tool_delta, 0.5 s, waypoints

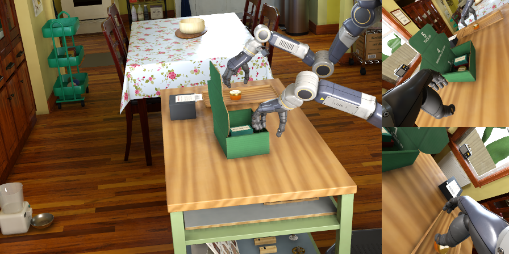R 145 750 2136, -4 98 18, -96 1 -29, 62, tips 15 8 124, 24 85 125, 7 86 126, -10 41 66, -21 39 59. L 210 714 1555, -11 99 13, 68 17 -72, 52, tips 15 -13 125, 21 -80 125, 4 -80 125, -13 -81 122, -28 -82 109. Base. Camera 866, -3 40 91, 100 7 0

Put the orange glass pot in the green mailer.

R411474534501495510501t500500500i500500500m500500500r500500499l500500499 L500500500500500500501t500500500i500500500m500500500r500500500l500500500 B500500500
